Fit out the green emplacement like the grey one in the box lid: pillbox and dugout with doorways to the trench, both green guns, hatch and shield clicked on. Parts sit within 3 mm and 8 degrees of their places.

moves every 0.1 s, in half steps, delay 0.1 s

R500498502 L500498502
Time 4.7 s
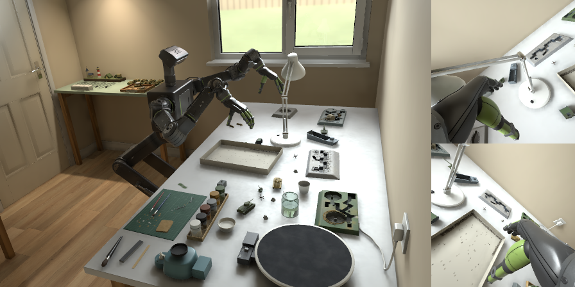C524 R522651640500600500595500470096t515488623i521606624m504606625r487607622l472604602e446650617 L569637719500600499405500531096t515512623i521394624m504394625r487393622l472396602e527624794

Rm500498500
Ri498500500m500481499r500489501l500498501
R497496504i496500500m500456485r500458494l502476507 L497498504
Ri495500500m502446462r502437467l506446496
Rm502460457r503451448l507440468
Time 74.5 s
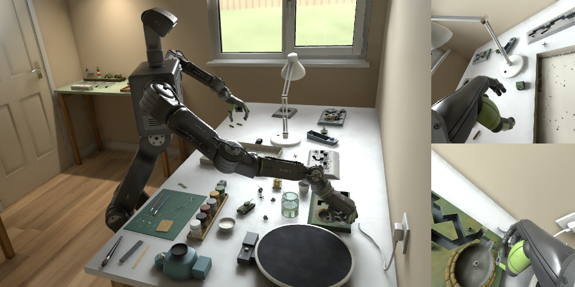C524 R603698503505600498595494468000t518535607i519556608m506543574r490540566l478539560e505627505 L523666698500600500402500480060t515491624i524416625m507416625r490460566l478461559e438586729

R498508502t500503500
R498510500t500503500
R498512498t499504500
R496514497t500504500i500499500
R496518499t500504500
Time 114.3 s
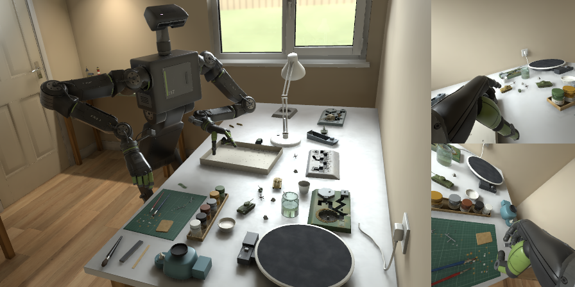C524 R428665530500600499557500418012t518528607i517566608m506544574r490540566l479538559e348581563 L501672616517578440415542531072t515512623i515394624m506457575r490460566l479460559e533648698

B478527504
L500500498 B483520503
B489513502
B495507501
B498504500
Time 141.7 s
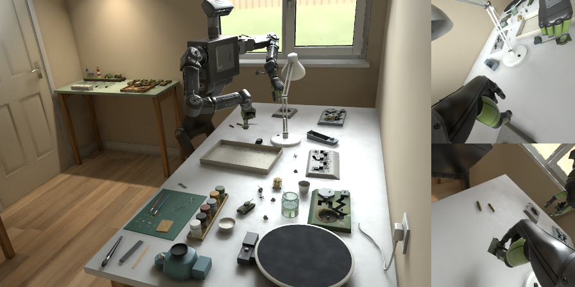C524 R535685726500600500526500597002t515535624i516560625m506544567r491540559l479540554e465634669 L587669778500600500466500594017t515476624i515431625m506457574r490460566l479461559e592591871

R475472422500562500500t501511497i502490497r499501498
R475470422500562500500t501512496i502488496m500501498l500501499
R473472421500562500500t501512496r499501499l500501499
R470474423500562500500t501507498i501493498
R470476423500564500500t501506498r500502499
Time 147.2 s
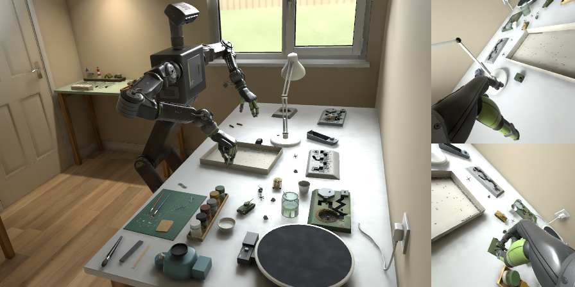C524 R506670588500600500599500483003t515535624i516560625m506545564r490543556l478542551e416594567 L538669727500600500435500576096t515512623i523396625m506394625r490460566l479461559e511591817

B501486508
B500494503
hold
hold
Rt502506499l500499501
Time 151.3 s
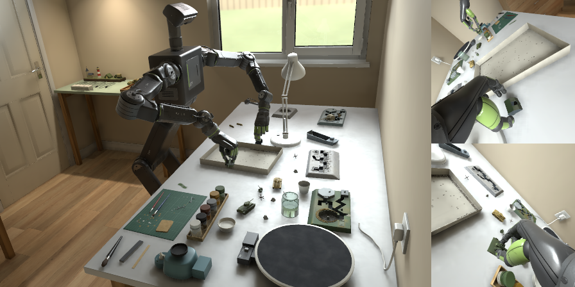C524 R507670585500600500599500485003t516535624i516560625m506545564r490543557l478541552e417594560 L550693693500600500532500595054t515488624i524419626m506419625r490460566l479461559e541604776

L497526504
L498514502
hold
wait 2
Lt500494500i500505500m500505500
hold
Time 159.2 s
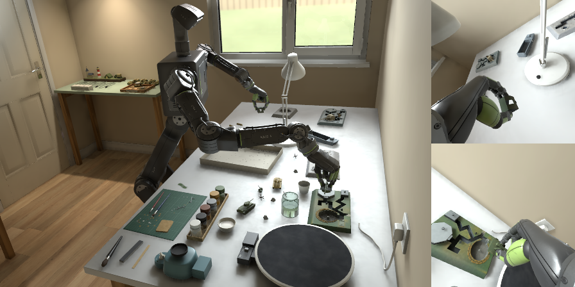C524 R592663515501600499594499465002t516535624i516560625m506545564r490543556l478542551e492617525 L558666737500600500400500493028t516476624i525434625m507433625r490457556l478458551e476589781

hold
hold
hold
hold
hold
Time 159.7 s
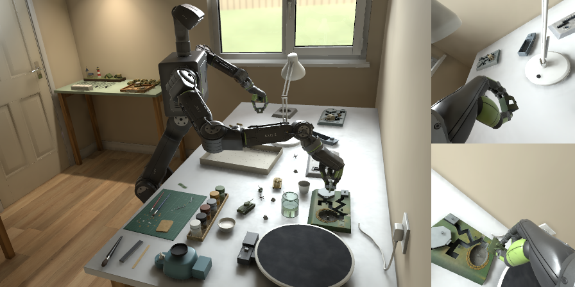C524 R594662516501600498594498467002t516535624i516560625m506545564r490543556l478542551e494617523 L557666738500600499400500492028t516476624i525434625m507433625r490457556l478458551e475589779

Rt499507498r500499501l500499501
hold
hold
hold
R498516502
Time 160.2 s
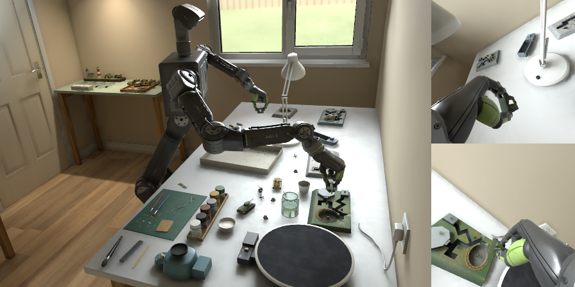C524 R594663515501600498594499467002t514535624i516560625m506545564r490542557l478541552e494617523 L557666737500600499400500492028t516476624i525434625m507433625r490457556l478458551e475589778

R498540502
R498558502500502500500
R498568502
R497572504498502498500
R495566503
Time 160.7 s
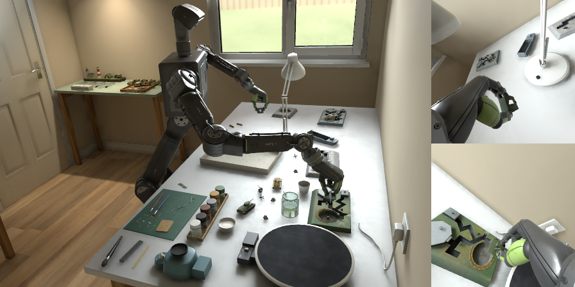C524 R594675515500600498594499466002t514535624i516560625m506545564r490542557l478541552e495621526 L557666737500600499400500492028t516476624i525434625m507433625r490457556l478458551e475589778

R496552501t501507498
R498536502
R498518502
R498504500498502500500
hold
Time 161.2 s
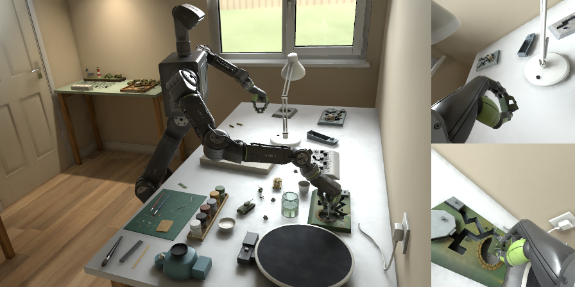C524 R594688516501600498594498465002t515535624i516560625m506545564r490542557l478541552e495627529 L557666737500600499400500492028t516476624i525434625m507433625r490457556l478458551e475589778

hold
hold
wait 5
R496506499504500499500
R496516497509500498500
R496520497509500498500
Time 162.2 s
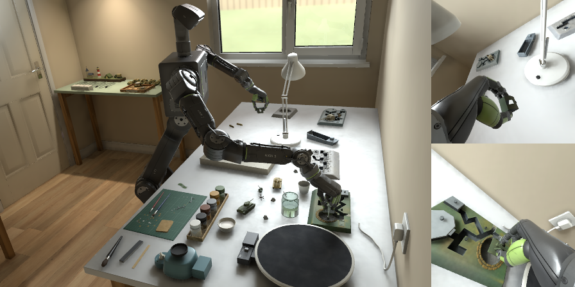C524 R594689516502600498593498465002t515535624i516560625m506545564r490542557l478541552e495627529 L557666737500600499400500492028t516476624i525434625m507433625r490457556l478458551e475589778

R498516500505500497500
R498510500
R498506498t502507498
R500502498
R500502498
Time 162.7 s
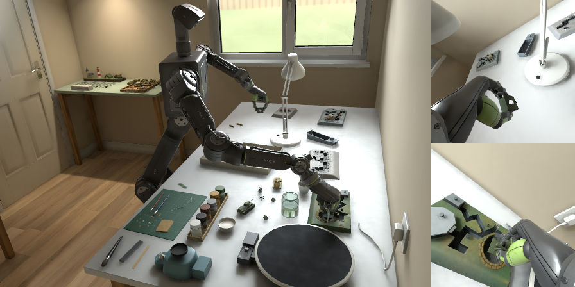C524 R594693515503600502593498464002t515535624i516560625m506545564r490542557l478541552e495628530 L557666737500600499400500492028t516476624i525434625m507433625r490457556l478458551e475589778

R498502498
R498502498
R498502500
hold
R498500502
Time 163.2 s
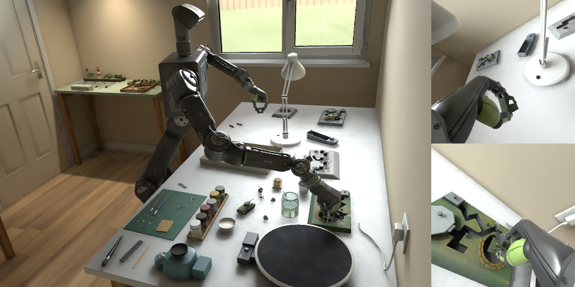C524 R594694515503600502593498464003t516535624i516560625m506545564r490542557l478541552e496629531 L557666737500600499400500492028t516476624i525434625m507433625r490457556l478458551e475589778

hold
hold
hold
R498500500
R498504500
hold
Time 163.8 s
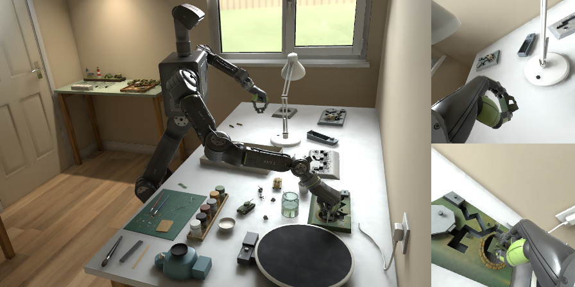C524 R594695515503600502593498464003t516535624i516560625m506545564r490542557l478541552e496629531 L557666737500600499400500492028t516476624i525434625m507433625r490457556l478458551e475589778

hold
Rt500506498i501494498
Rt500502499i500498499
Rt500499500i500501500
Rt500497500i500503500
Rt500495500i499505500
Rt500493500i499506500m500500502r500499504l500500502
Rt500496500i500503500m500497505l500499503
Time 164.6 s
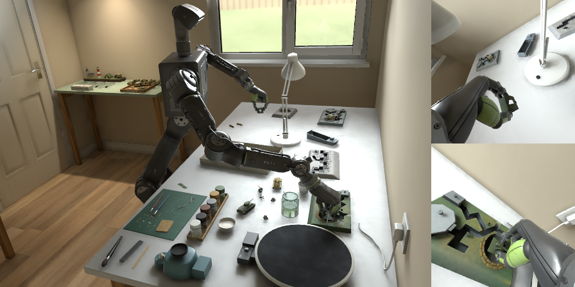C524 R594695515503600502593498464009t515531624i515564625m506545564r490542557l478541552e496629531 L557666737500600499400500492028t516476624i525434625m507433625r490457556l478458551e475589778

Rt500498500i500501500m500499504
R500494500m500498505r500500502l501498504 L498498500500498500500
R500478500r500500502 L499498496500488500500
R498458500m500499504r500500502l501499503 L498498489500478500500
R498440500r500500502 L497496483500470500500
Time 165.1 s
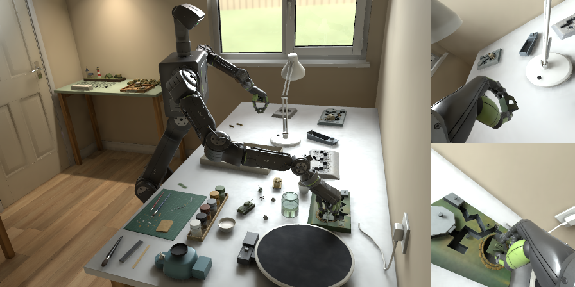C524 R594692515503600502593498465012t515528624i515566625m507542571r490541562l478539557e496629531 L557666736500600499401499486028t516476624i525434625m507433625r490457556l478458551e476589778

R494430501r500500502l500500502 L496496481500464500500
R469428512m500501501r500500502e465466462 L497498483500468500500
R440434525500498502500m500501501 L498498489502478500500
R414450534500494502500r500499501 L497498495502488500500
R402468540502494502500m500501501r500499501 L496498499
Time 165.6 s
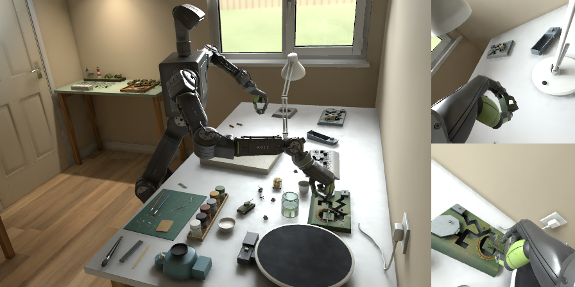C524 R588676518503600501594497465012t515528624i515566625m507542573r490541565l478539559e487621522 L557666732499600499408499461028t516476624i525434625m507433625r490457556l478458551e486590777

R398478541502496502500
R396480541500494502500
R396480541499494504500
R398482543501494504500
R402482542502494502500
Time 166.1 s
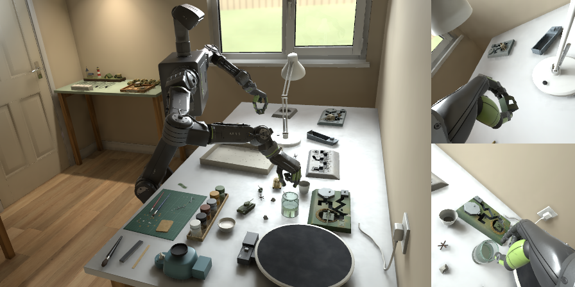C524 R561669528502600500595498470012t515528624i515566625m507543574r490540566l478539559e465603512 L557666732499600500408499460028t516476624i525434625m507433625r490457556l478458551e487590777

R409484539500496502500
R429488531500496502500
R451490521
R474494509502498502500
Lt505465486
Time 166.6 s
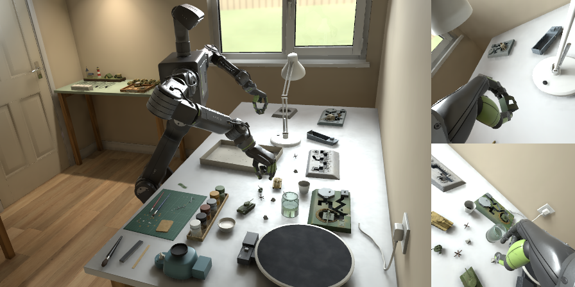C524 R539666538501600500596499474012t515528624i515566625m507543574r490540566l478539559e458579511 L557666732499600500408499460028t516476624i525434625m507433625r490457556l478458551e487590777

hold
hold
hold
hold
B497499498
B488497492
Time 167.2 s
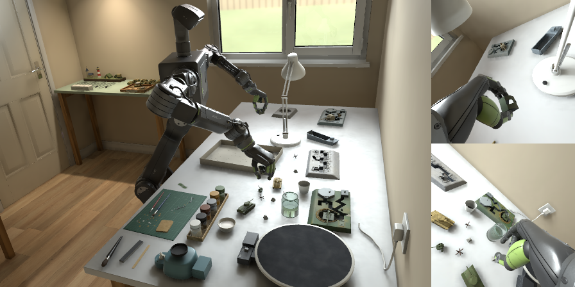C524 R539666538500600500597500474012t515528624i515566625m507543574r490540566l478539559e458578511 L557666732499600500408499460028t517476624i525433626m507433625r490457556l478458551e487590777

B475494483
B463492474
B453490468
L490494498500500498500 B446489463
L498498500 B442488461
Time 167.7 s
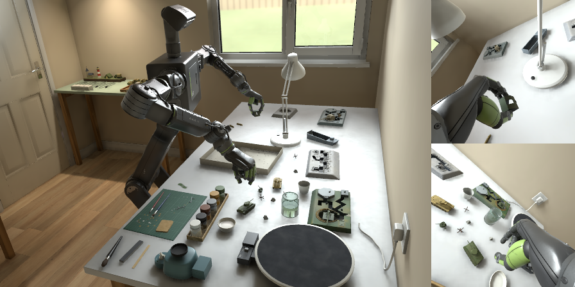C524 R520666532499600500595500468012t515528624i515566625m507543574r490540566l478539559e432577510 L550666725499600500406499466028t517476624i525433626m507433625r490457556l478458551e480590773

B443488461
B446489463
B453490467
B462491474
B473494481
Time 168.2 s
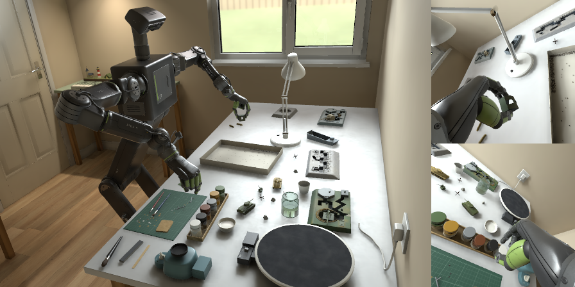C524 R470666521500600500589500455012t515528624i515566625m507543574r490540566l478539559e383578513 L528666708500600500402500480028t517476624i525433626m507433625r490457556l478458551e468590766

B485497490
B497498495
B506496490
Lt503466487i496520493 B512491479
B516486467
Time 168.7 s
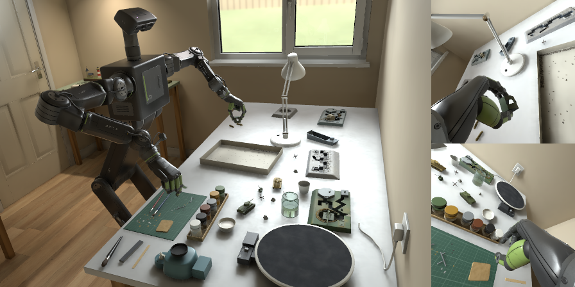C524 R454665519500600500586500450012t515528624i515566625m507543574r490540566l478539559e369579514 L522666702500600500401500485028t517476624i525433626m507433625r490457556l478458551e468590763

L495496495500500500500 B520482456
B524478447
B527474440
B530471433
B532469428
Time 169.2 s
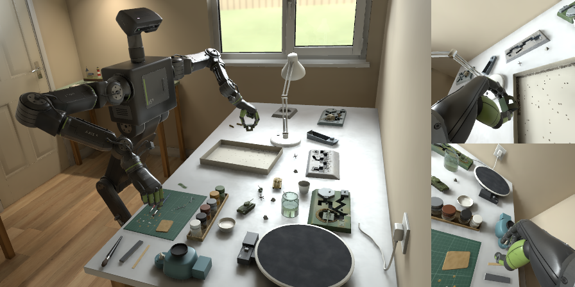C524 R438666498500600500576500435012t515528624i515566625m507543574r490540566l478539559e354578508 L537666666500600499400500503028t517476624i523433626m507433625r490457556l478458551e493590736

B534467425
L498496498 B534466424
Lt502466487 B534467423
B533468425
B532469429
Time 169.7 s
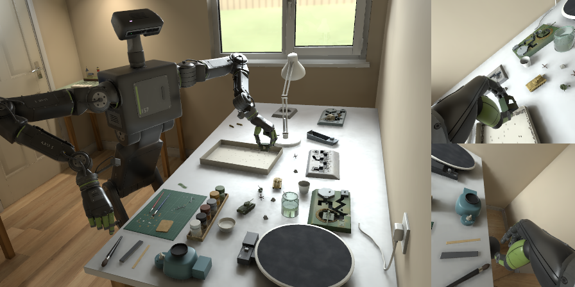C524 R408666472500600500557500418012t515528624i515566625m507543574r490540566l478539559e326578504 L548666609499600500404499528028t517476624i523433626m507433625r490457556l478458551e525590683

B529472435
B526475442
B523479450
B519483459
B514488470
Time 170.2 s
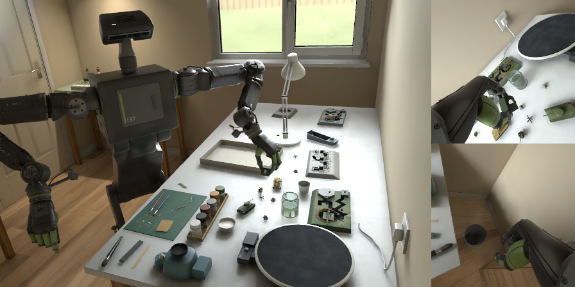C524 R371666455500600500533500406012t515528624i515566625m507543574r490540566l478539559e303577507 L542666549499600500415499553028t516476624i523433626m507433625r490457556l478458551e539590633

B509492481
Lt501466487i499519493 B504497492
hold
hold
hold
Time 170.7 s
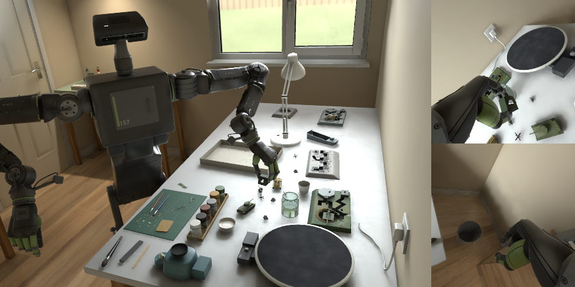C524 R361666452500600500527500404012t515528624i515566625m507543574r490540566l478539559e298577509 L538666536499600500419499558028t515476624i524433625m507433625r490457556l478458551e541590620

hold
hold
hold
Lt505466487i496518494
hold
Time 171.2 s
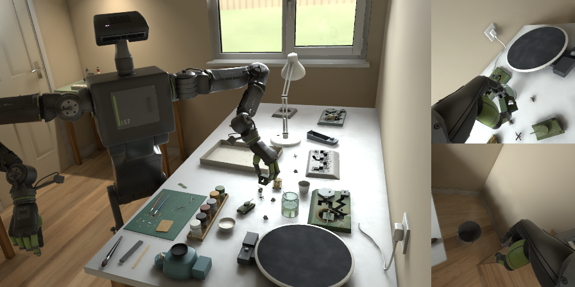C524 R362666453500600500527500404012t515528624i515566625m507543574r490540566l478539559e298578509 L538666536499600500419499558028t514476624i525434625m507432625r490457556l478458551e541590619

hold
L519502487502496498500
L540504471507492497500
L562506453509490496500
L579508442511486494500
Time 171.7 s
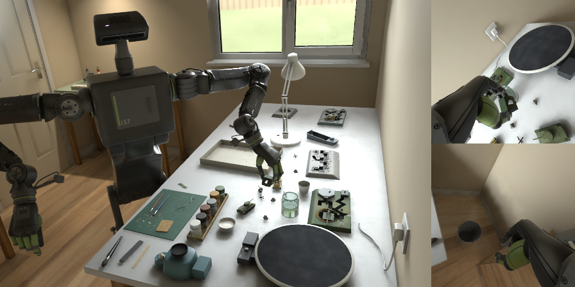C524 R362666453500600500527500404012t515528624i515566625m507543574r490540566l478539559e298578509 L543667533500600502417499556028t514476624i523433625m507433625r490457556l478458551e543590615

L588508438514484493500
L590508436514484493500
L590508436512486492500e507496405
L590508438512486492500
L590508436514484491500
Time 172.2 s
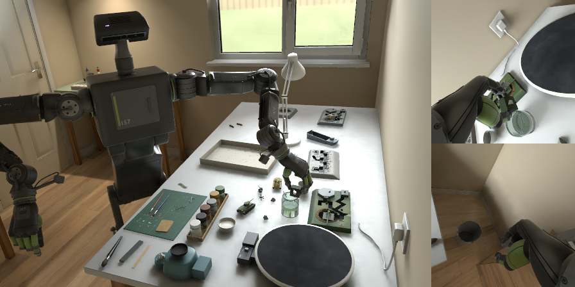C524 R362666452500600500527500404012t515528624i515566625m507543574r490540566l478539559e298578509 L566670516504599515410497544028t514476624i523433625m507433625r490457556l478458551e547590591

L585514439516484491500
L571524449518488489500
L555536460523492488500
L536542472525494489500
L515542487522498490500
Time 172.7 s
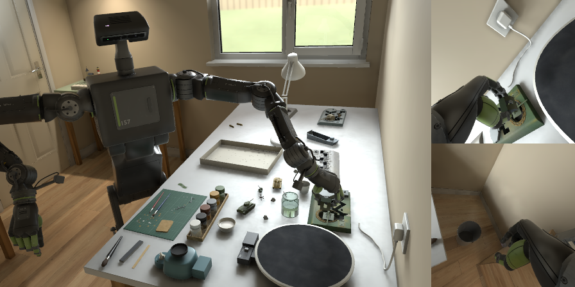C524 R362666452500600500527500404012t515528624i515566625m507543574r490540566l478539559e298578509 L588676501509594532405498532028t514476624i523433625m507433625r490457556l478458551e540597562

L502532498518500491500
L499514504
Lt505466487m499517493
hold
hold
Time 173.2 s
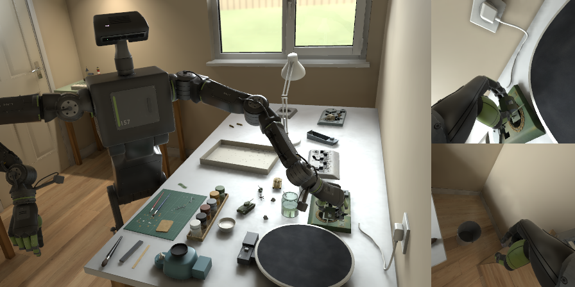C524 R362666452500600500527500404012t515528624i515566625m507543574r490540566l478539559e298577509 L589682500513589544405499530028t515476624i523433625m507433625r490457556l478458551e533604550

hold
hold
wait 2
L499498504
hold
L501498504
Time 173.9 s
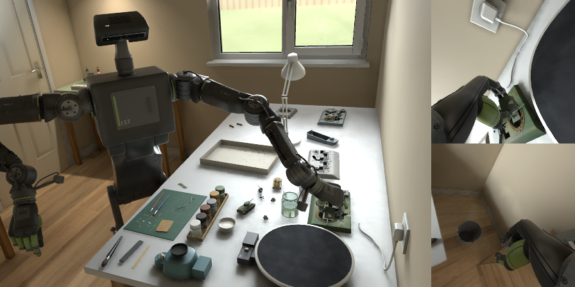C524 R362666452500600500527500404012t515528624i515566625m507543574r490540566l478539559e298578509 L589682500514589544405499530028t515476624i523433625m507433625r490457556l478458551e533604550

hold
hold
hold
L494516501500504500500
L488534498500508500500
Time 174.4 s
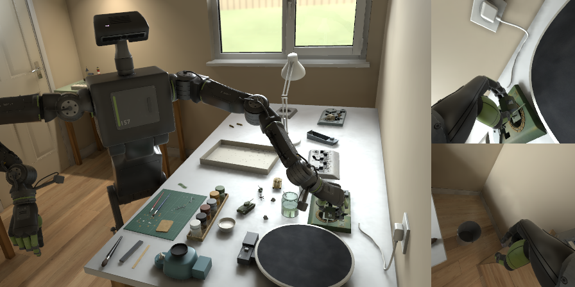C524 R362666452500600500527500404012t515528624i515566625m507543574r490540566l478539559e298578509 L590683500514589544405500531028t515476624i523433625m507433625r490457556l478458551e533604551

L488538498500508500500
L494532501500506498500
L496524501
L498520502
L502510509498500500500
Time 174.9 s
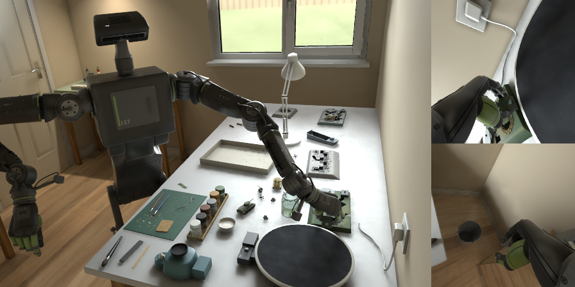C524 R362666452500600500527500404012t515528624i515566625m507543574r490540566l478539559e298578509 L588692499517588544407500536028t515476624i523433625m507433625r490457556l478458551e531609549

L503504515e505494505
L507498516498500502500
L506496513
L504496513496500501500
L500494510496500501500
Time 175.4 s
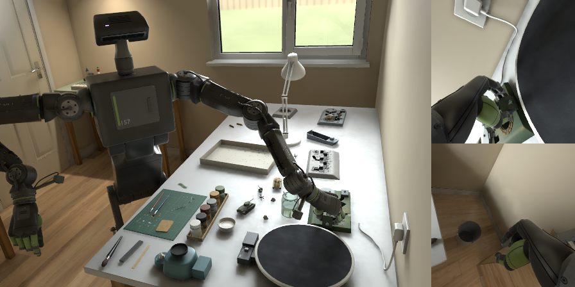C524 R362666452500600500527500404012t515528624i515566625m507543574r490540566l478539559e298578509 L589693502516589543407500536028t516476624i523433625m507433625r490457556l478458551e532609551

L502494509495500503500
L503496507493500503500
L502496509493500503500
L500494508496500501500
L500494508496500501500
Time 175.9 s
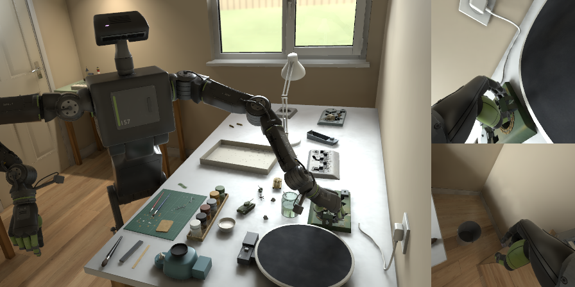C524 R362666452500600500527500404012t515528624i515566625m507543574r490540566l478539559e298578509 L589692504514592537407500536028t516476624i523433625m507433625r490457556l478458551e535607556

L501496506493500503500
L503496507493500503500
L503496507495500503500
L501498504493500503500
L501498506494500501500
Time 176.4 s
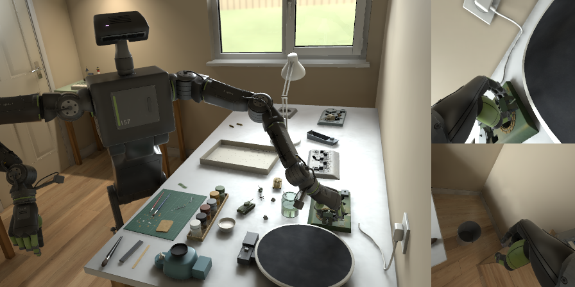C524 R362666453500600500527500404012t515528624i515566625m507543574r490540566l478539559e298578509 L590692505512594533407499536028t516476624i523433625m507433625r490457556l478458551e538605559

L501496506496500501500
L499496504495500503500
L501496506493500503500
L501498506494500501500
L501498506494500501500
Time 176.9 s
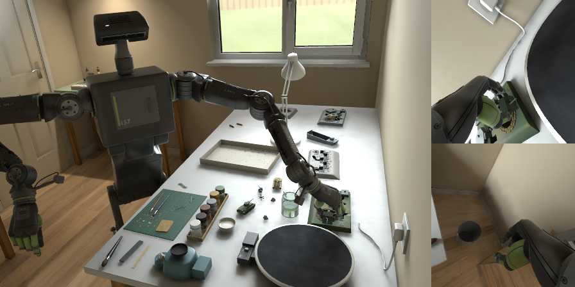C524 R362666452500600500527500404012t515528624i515566625m507543574r490540566l478539559e298578509 L590692506510596528407500536028t516476624i523433625m507433625r490457556l478458551e539604563

L501498506495500503500
L501498506495500503500t503466487i499518494m498517492
L499498504493500503500
L501496504494500501500
L503496507496500501500
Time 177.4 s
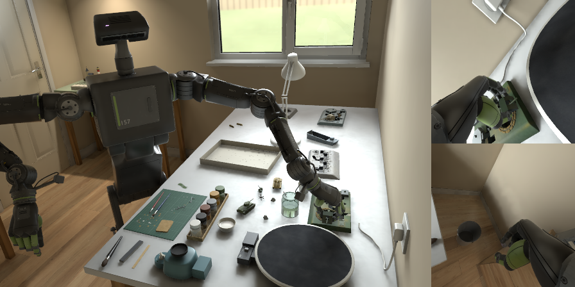C524 R362666452500600500527500404012t515528624i515566625m507543574r490540566l478539559e298578509 L590692506508597523407500536028t515476624i525434625m505433625r490457556l478458551e541603566

L501496504493500503500
L499498504493500503500
L501498506496500501500
L501498506496500501500
L501496504493500503500
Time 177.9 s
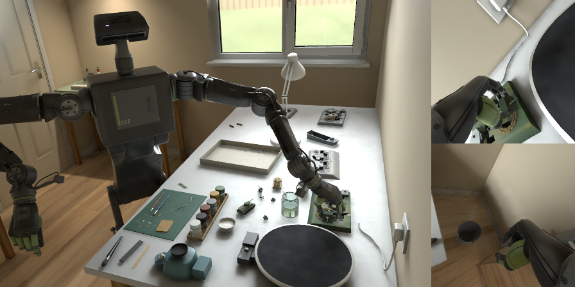C524 R362666453500600500527500404012t515528624i515566625m507543574r490540566l478539559e298578509 L591691507507598518407500536028t515476624i525434625m505433625r490457556l478458551e542603569

L499496506493500503500
L501498506495500503500
L501498506496500501500
L501498504494500501500
L499498504493500503500
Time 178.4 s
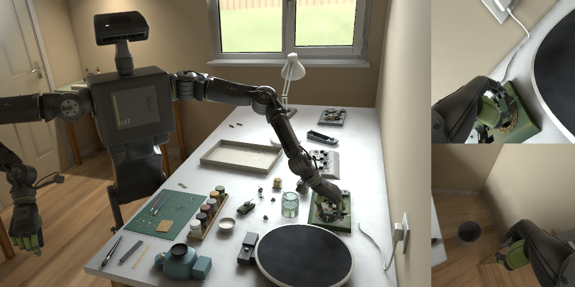C524 R362666453500600500527500404012t515528624i515566625m507543574r490540566l478539559e298578509 L591691508505599513407500536028t515476624i525434625m505433625r490457556l478458551e543602572

L499498504
hold
hold
hold
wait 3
L501496506498500500500
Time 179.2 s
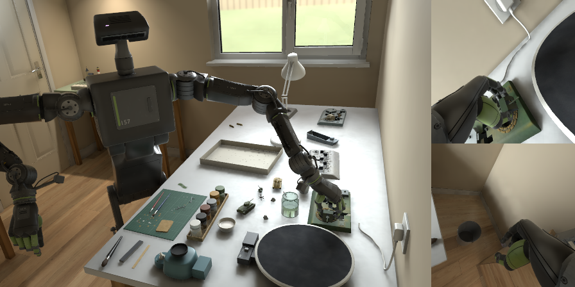C524 R362666453500600500527500404012t515528624i515566625m507543574r490540566l478539559e298578509 L591691508504599511407500536028t515476624i525434625m505433625r490457556l478458551e543602574

L502496509496500501500
L504498511493500503500
L504498511493500503500
L504498511493500503500
L502498511493500503500
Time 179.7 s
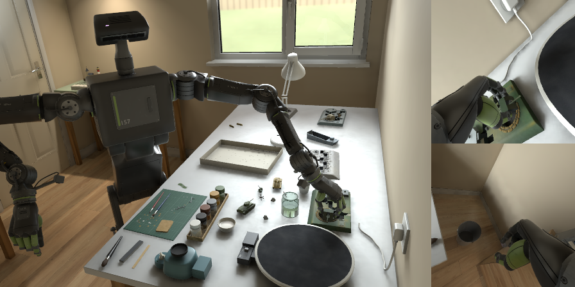C524 R362666453500600500527500404012t515528624i515566625m507543574r490540566l478539559e298578509 L592691510502600506407500536028t515476624i525434625m505433625r490457556l478458551e544602577

L504498513493498503500
L504498511494498501500
L502498511494500501500
L504498513493500503500
L504500513493500503500
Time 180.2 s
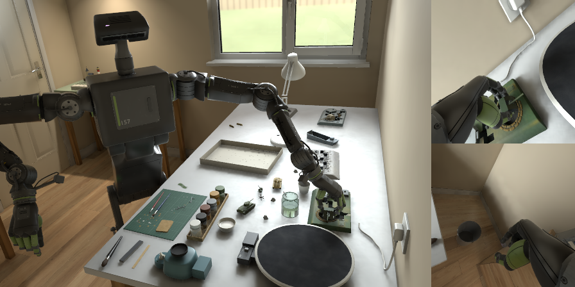C524 R362666453500600500527500404012t515528624i515566625m507543574r490540566l478539559e298578509 L593691513500600500406500535028t515476624i525434625m505433625r490457556l478458551e545602581

L502500511493500503500
L504502513495500503500
L504506513496500501500
L502506511494500501500
L500504508493500503500t502466487i496518494m501516493
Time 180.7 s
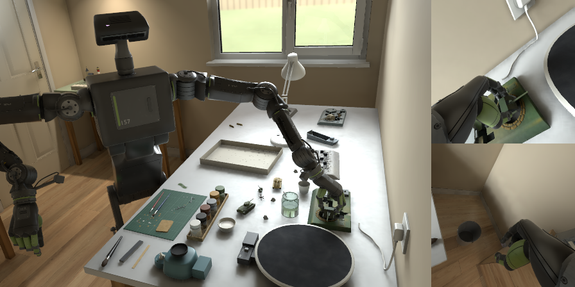C524 R362666453500600500527500404012t515528624i515566625m507543574r490540566l478539559e298578509 L594693515498600495406500535028t515476624i525434625m505433625r490457556l478458551e545602585

L501500506498500500500
L501498504504500499500
L500496502509500498500
L498496500511500496500
hold
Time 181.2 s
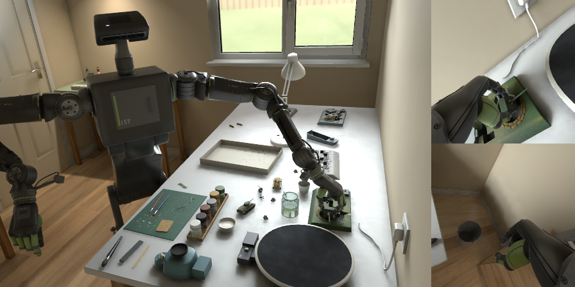C524 R362666453500600500527500404012t515528624i515566625m507543574r490540566l478539559e298578509 L594693516498600496406499535028t515476624i523433625m507433625r490457556l478458551e545602585

L498496500502500498500
L500496502
hold
hold
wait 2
L498498502498500500500
